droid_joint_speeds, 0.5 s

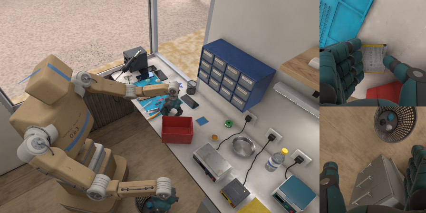R joints 51 14 61 16 -107 -82, 661 -241 1, 0 0 -100, 0 100 0, 156, tips 0 -96 181, 43 93 184, 14 93 184, -14 93 184, -43 93 184. L joints 42 34 72 -148 111 -11, 609 409 32, -1 0 -100, 97 -23 -1, 45, tips 0 37 180, 43 -34 184, 14 -34 184, -14 -34 184, -43 -34 184. Torso joints 373. Camera 715 -584 1213, -13 66 -74, 98 19 -1

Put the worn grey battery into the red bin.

[0.00, 0.00, 0.00, 0.00, 0.00, 0.00, 0.00, 0.000, 0.000, 0.000, 0.000, 0.000, 0.000, 0.000, 0.000, 0.000, 0.000, 0.000, 0.000, 0.000, 0.000, 0.000, -0.01, -0.01, -0.01, -0.01, -0.02, 0.00, 0.71, 0.000, 0.000, 0.000, 0.000, 0.000, 0.000, 0.000, 0.002, 0.002, 0.000, 0.000, -0.003, 0.000, 0.000, 0.000, 0.000]
